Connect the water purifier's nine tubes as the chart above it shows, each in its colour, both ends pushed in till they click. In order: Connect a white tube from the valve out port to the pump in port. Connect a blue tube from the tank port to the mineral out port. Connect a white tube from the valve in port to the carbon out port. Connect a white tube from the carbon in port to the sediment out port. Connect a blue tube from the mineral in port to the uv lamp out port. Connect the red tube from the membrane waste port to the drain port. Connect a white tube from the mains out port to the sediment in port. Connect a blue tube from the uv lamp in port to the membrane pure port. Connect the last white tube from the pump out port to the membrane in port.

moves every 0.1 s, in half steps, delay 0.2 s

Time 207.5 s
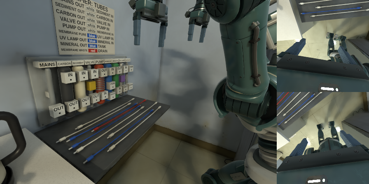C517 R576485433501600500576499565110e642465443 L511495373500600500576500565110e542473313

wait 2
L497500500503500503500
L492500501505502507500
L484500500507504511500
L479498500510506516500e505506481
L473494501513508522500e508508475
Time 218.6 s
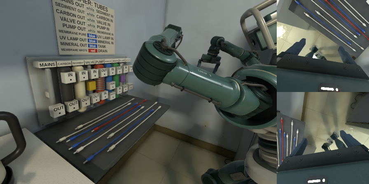C517 R622534483494598521600506501110e695505485 L521533399471596505517500599110e512506329

R516498516510502495500
R509500508505502497500
R503500503
hold
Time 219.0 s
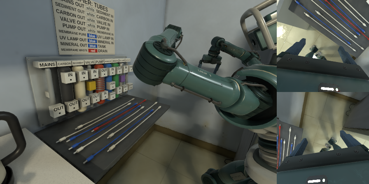C517 R626533487500596529600501500110e697505484 L521533398471596505517500599110e512506329

R500500500
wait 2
B506502505
B517507515
B529513526
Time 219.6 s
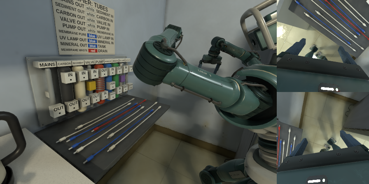C517 R626533487500596529600500500110e697505484 L521533398471596505517500599110e512506328

B540518536
B548522543
B553525549
B555526551
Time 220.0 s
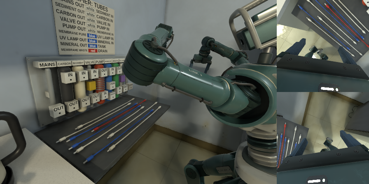C517 R607533492498596529600500507110e677505493 L508533395471596503510500599110e504506325

B554525550
B551523546
B544520540
B534516532
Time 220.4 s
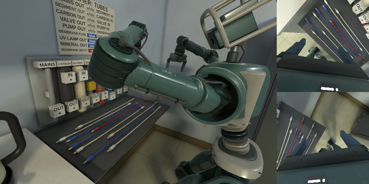C517 R564533496494596529598500522110e633505509 L481534386471596498495500600110e488506316

B523511522
B511505511
hold
hold
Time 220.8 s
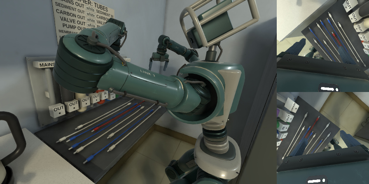C517 R535533495491596528595500532110e604505515 L464534377471596495485500599110e478506308

hold
hold
hold
hold
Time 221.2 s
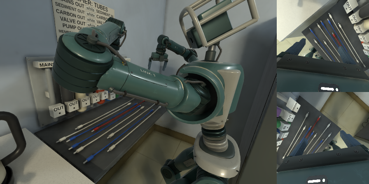C517 R535533495491596528595500532110e603505515 L464533377471596495484500599110e478506308

hold
R500494500 L500494500
R500482500e500482500 L500482500e500482500
R500466500e500464500 L500466500e500464500
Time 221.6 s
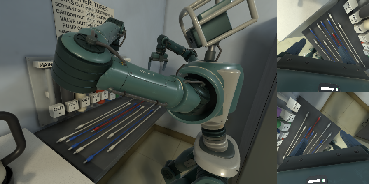C517 R535533495491596528595500532110e603505515 L464533377471596495484500599110e478506308

R500454500e500456500 L500454500e500456500
R500450500e498456499 L500450500e500456503
R500454500e498458499 L500454500e499458502
R500458500e500458500 L500460500e500460500
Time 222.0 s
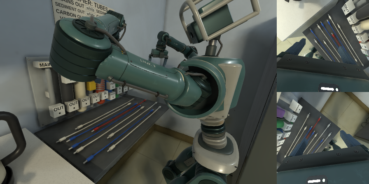C517 R535526495491596528595500532110e602499515 L464526377471596495484500599110e478500308

R500460500e500460500 L500460500e500460500
R500462500e500462500 L500462500e500460500
R500462500e500462500 L500462500e500460500
R500466500e502462501 L500466500e500462497
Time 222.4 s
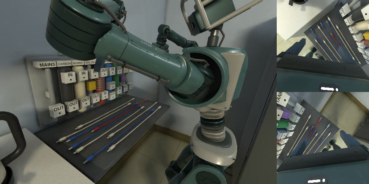C517 R535517495491596528595500532110e602489515 L464517377471596495484500599110e478490308

R500476500e503468503 L500476500e500468497
hold
hold
hold
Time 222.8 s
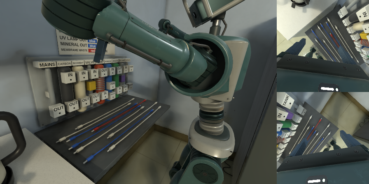C517 R535509495491596528595500532110e602481515 L464510377471596495484500599110e478482308

hold
hold
hold
hold
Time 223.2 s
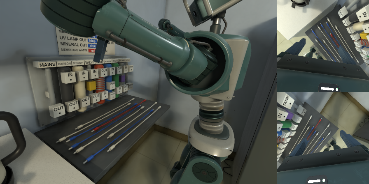C517 R535510495491596528595500532110e602481515 L464510377471596495484500599110e478482308

hold
R496510502502502501460 L496510502500498500460
R490522505502504501460e503498500 L492522506502494501460e501498498
R481542513502508504460e506500500 L483542514502490504460e500496500
R475558518502510507460e500510503 L476558519502486504460e494506508
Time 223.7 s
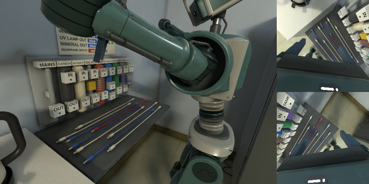C517 R535510495490595528595500532109e602481515 L464510377471596495484500599108e478482308

R469574524502512507460 L468574523503482505460e486518517
R464586524504514508460 L462586526504480508460e480526520
R462590526505516510460 L464590527504478508460e479524524
R462590526505516510468 L464590527504478508467
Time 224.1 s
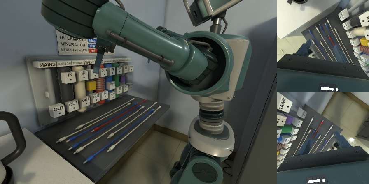C517 R530522499489595530597503525073e602483516 L458522381469595494474498596072e476484310

R461590527505516510500 L461590527504478508500
R461590527504516508500 L461590527504480508500
R460588526504514508500 L461588527502482507500
R458588528502512510500 L463590529503482505500
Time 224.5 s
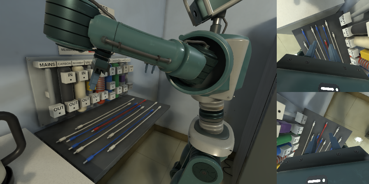C517 R521542505487593535599509513037e597490517 L450542387464593490459493591036e472489316

R458588528504512508500 L463590529505482507500
R460588529504512508500 L461588527505484507500
R458588528504512508500 L461588527502484507500
R457588529504512508500 L461588527502484507500
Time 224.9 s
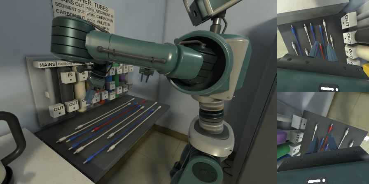C517 R512562510485591538599515503032e589497518 L442562393462591487447489584030e467497326

R458584528504510508500 L461584527503486505500
R461580527503510505500 L464580524503486505500
R464574524503508505500 L465574523503488505500
R466564521503506505500 L469564521502492504500
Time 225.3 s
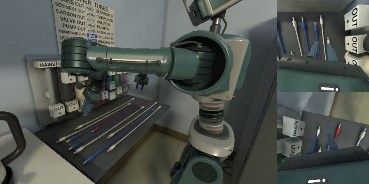C517 R503581516484589542598520495032e579506516 L434581399460590484438486577030e465507337

R472548518502504504500 L475550518500494503500
R477536515500504503500 L480536512502496501500
R484524510 L485524508
R489514504 L490514505
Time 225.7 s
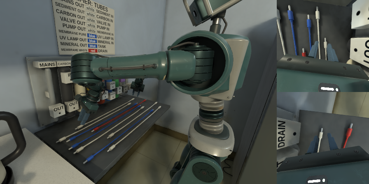C517 R496595521484588544597523490032e571514513 L427595404458589482433483572030e465515346

R495504503 L497506503502500501500
R499502502
R500500500
hold
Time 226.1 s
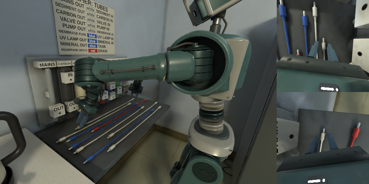C517 R494599523484588544597523489032e569516512 L425599405458589483432482572030e465518348

hold
R499500502500498500503 L497502503500502500500
R496504502500496500500 L495504506500506500500
R493506502500494500500 L494506508502508501500
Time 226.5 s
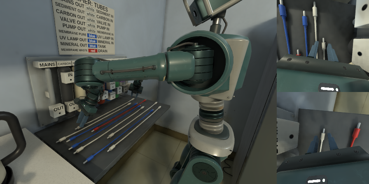C517 R494599523483588544597524489032e569516512 L425599405458589483432482571030e465518348

R492506501500494500500 L494506508502510501500
R493506502500494500500 L495506506502508501500
R497506500 L497508503502506501500
R499504502 L499508502502504501496
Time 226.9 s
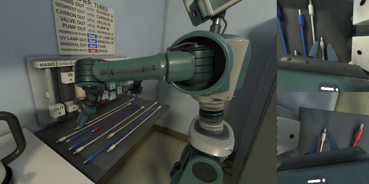C517 R492600523482588544597524493035e568517512 L424600407457589486437481575030e466518348

R500504500 L499508502
R500504500 L497506500502502501500
R500504500 L496504502503506503500
R500504500 L495502503503508503500
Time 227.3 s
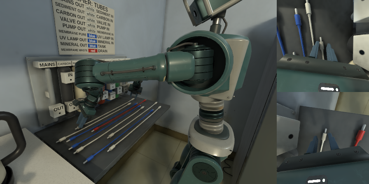C517 R492601523481588543597524494035e568517511 L423602407456589488439480577026e466519348

R500504500 L496502505503508503500
R500506500 L497504503
R500508500 L497506500502502501500
R501508498500502500492 L501506498500498500500
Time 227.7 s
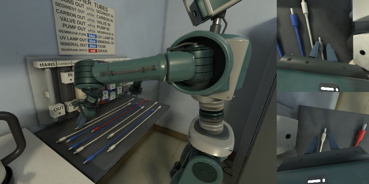C517 R492602523481588543597524494035e568518511 L422602408453588492444477579026e466519347

R504508495500508497500 L505506497497494497500
R507506495498514493500 L507504498494490495500
R508504494498518490500 L510504498492486494500
R511504491498520490500 L513504498494484492500
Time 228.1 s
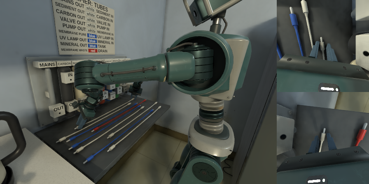C517 R492603523483588544597523492027e567519511 L423604408454588491442478579025e466520348

R512504489498522490500 L514504496494484492500
R511502491498522490500 L514504496492484494500
R509500492498522490500 L514502496492482494500
R506500492499516492500 L511504499495486493500
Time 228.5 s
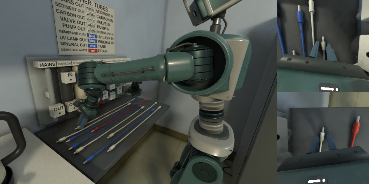C517 R494604521496590544596516477026e563520508 L425604407460590482433485573025e466521352

R504502495 L506504500
R501506498 L503508500498498499500
R502508501500502500500 L503510500
L503512500
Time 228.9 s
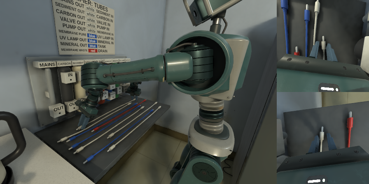C517 R496604519506590543594510466027e559521506 L426604406465590475426490567025e467522355

R500510500
R500508500500498500474 L503512500501500498475
hold
hold
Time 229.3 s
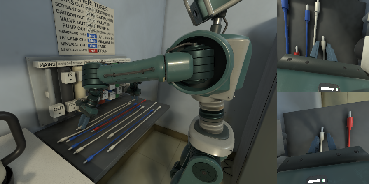C517 R496605519506590543593510465026e559521506 L426604406465590474426490566025e467522356

R495508503
hold
hold
hold
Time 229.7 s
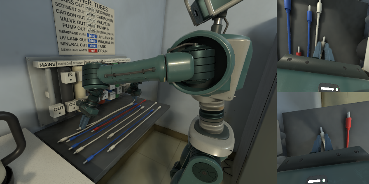C517 R497605519506590543593510466013e559521506 L427604405466590473425491566013e467522356

hold
R497500503 L495502506
R499490502 L496492505
R508470496500498500500 L505474497503502503500
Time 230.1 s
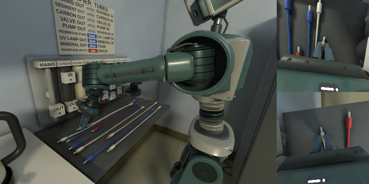C517 R496605519506590543593510466013e559521506 L427604405466590473425492566013e467522356

R522450487499496502500 L520452486502504501500
R538442477499492502500 L536440478503510500500
R550440472500488500500 L550440472503512500500
R557438464500484500500e556452529 L557440467503516500500
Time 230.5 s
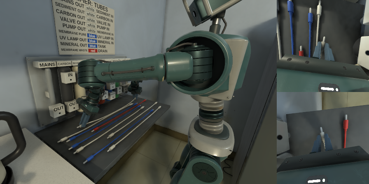C517 R498599518505590543594511467013e563517509 L429599405464590475427489567013e466518351

R558438460500482500500 L560440467506518500500
R546440461500478500500 L553440474506522500500e503460437
R527442465497474500500 L542440488507526501500
R505444470497470500500 L524442502507530501500
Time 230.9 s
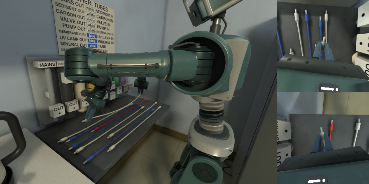C517 R510585511498590543597512479013e575508515 L441586398462591483435487575013e465510336

R489444470499468502500 L514444512508534499500
R479446466500466503500 L510448519510536501500
R471452460499464502500 L511454525512536502500
R463462445499464502500 L513462532512536502500
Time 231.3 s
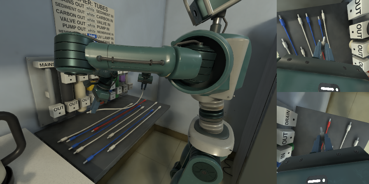C517 R512573503488591541599513500013e582501517 L447573398459591497454482587013e467503326

R456474431499464502500 L516470537510534501500
R448480419499464504500 L522478542510536501500
R443484413499464504500 L524484546512536502500
R440490410497464503500 L523490548512536502500
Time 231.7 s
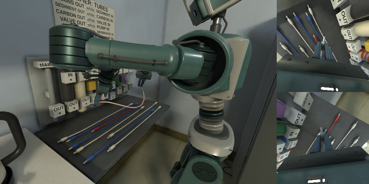C517 R505564492476590536595514527013e577498515 L450564404459590515479474594013e468500321

R437496413497464503500 L521494549510536501500e498500509
R433504418499464502500e434500463 L517504551510534501500e497502510
R431514421499466502500e435504459 L513512553512534502500e494508513
R428522424499466504500e440516460 L507522553512536502500
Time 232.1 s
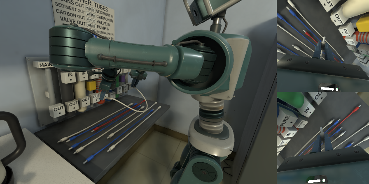C517 R492562473466590527584517552013e564497509 L456562414465588533505467594013e468500322

R427530428499464504500e444522458 L502530554510536501500
R430536444499466504500 L493536552510532501500
R436544464497472503500 L486542548510528501500
R442546488497478503500 L471546544507522501500
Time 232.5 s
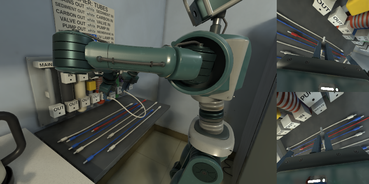C517 R476566456459590516567518572013e550500500 L457566426475585547530460587013e467503326

R450544507499482502500 L462544536506516500500
R455534519 L460534529504510501500
R462522523502496501500 L462522523
R475510518 L471510515502502501500
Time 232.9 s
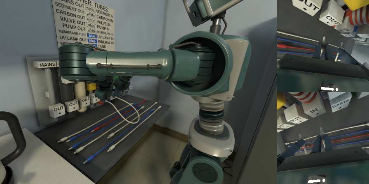C517 R463575451455589507553520583013e544507494 L452576436485582555545456578013e465509333

R485504511 L482504509
L493500505
R497500503 L499500502
hold
